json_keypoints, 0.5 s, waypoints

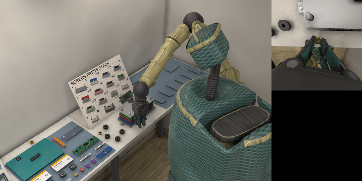R 459 88 45, 1 0 -100, 5 -100 0, 17. Base. Camera -717 854 1306, 68 -43 -59, -52 -85 1
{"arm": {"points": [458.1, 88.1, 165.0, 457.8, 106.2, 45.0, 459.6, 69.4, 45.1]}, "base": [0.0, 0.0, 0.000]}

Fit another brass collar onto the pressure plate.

{"arm": {"points": [530.5, -41.6, 247.8, 529.7, -28.2, 127.7, 531.0, -55.8, 127.8]}}
